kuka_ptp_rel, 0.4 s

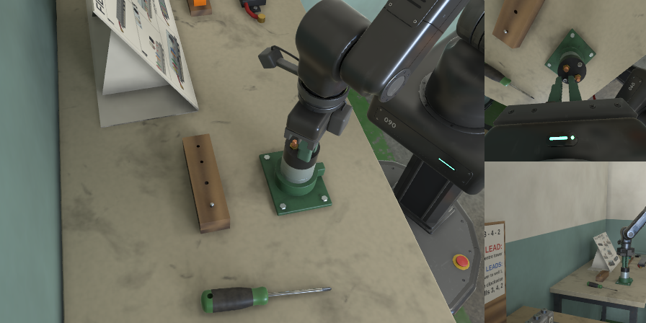R joints 5 28 113 0 39 -112, 401 -92 124, 0 0 -100, -96 -29 0, 12. Torso joints 475. Camera 803 160 731, -41 -41 -82, -74 67 4

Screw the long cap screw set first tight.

PTP_REL {A1 -0.28, A2 0.41, A3 0.21, A4 -0.74, A5 -0.59, A6 -47.76}
GRIP(0.0)
